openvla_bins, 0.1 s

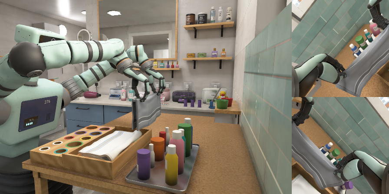R -20 6 732, 1 99 14, 93 5 -37, 1, tips 14 34 103, 18 48 105, 5 46 105. L 47 -19 895, 1 99 14, -92 -5 38, 1, tips 13 -35 103, 18 -49 105, 4 -47 104. Base. Camera 307, 0 -99 -14

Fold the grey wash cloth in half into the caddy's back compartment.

128 128 129 128 128 128 0 128 128 128 128 128 128 128 128 128 128 128 129 128 128 128 0 128 128 128 128 128 128 128 128 128 128 128 128
